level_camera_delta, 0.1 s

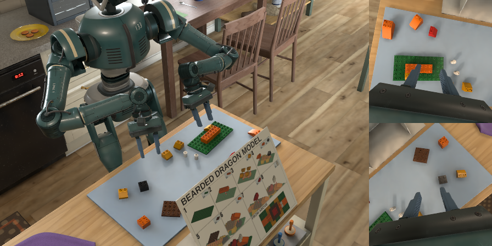R -163 958 1057, 14 90 -42, -95 0 -32, 47. L 38 970 1246, 28 90 -33, -76 0 -65, 47. Base. Camera 1088, -3 62 79, 100 4 0

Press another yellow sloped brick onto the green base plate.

R465494459499511501500 L449507481501497501500 B500500500
